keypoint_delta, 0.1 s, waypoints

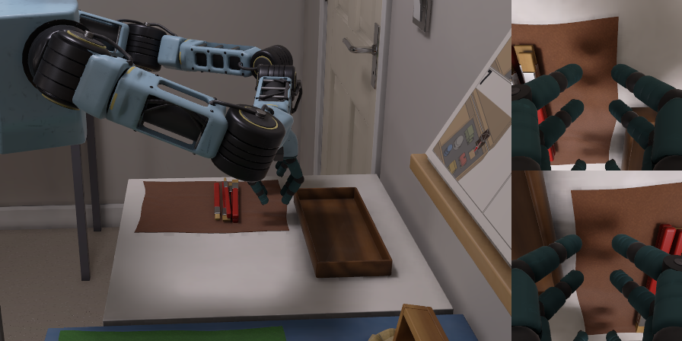R 42 624 1439, 0 100 0, -100 0 -5, 24, tips 19 -20 131, 19 20 131, -19 20 131, -19 -20 131. L 36 623 1579, 0 100 -1, 100 0 5, 23, tips 19 20 131, 19 -20 131, -19 -20 131, -19 20 131. Base. Camera 678, 0 37 93, 100 -1 0

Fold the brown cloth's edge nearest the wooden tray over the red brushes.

R500518501495499498504499498t500499500i500500500m500501500r500499500 L499517500496499500505499500t500500500i500500500m500500500r500500500 B500500500
